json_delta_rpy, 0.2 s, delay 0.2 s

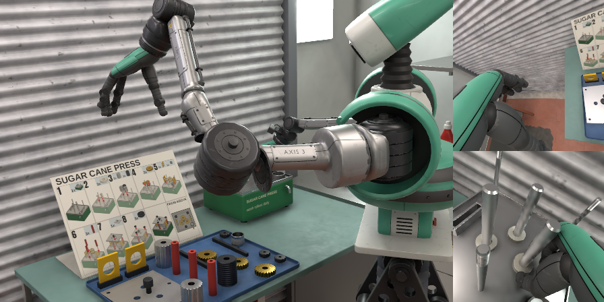R 488 -630 125, 13 26 -96, 91 -40 1, 16, tips 15 27 124, 15 70 125, 6 45 64, -10 42 57, -21 41 52. L 504 208 526, 0 0 -100, -100 0 0, 96, tips 15 12 123, 21 -106 124, 4 -106 125, -13 -107 122, -28 -104 102. Base. Camera -48 1209 739, 33 -91 -26, -94 -33 -4

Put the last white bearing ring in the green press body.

{"right": {"position": {"x": 0.1, "y": 0.0, "z": 16.8}, "grip": 0.22, "thumb": {"thumb_x": 0.0, "thumb_y": -2.3, "thumb_z": 0.0}, "index": {"index_x": -0.1, "index_y": 2.3, "index_z": 0.1}}}
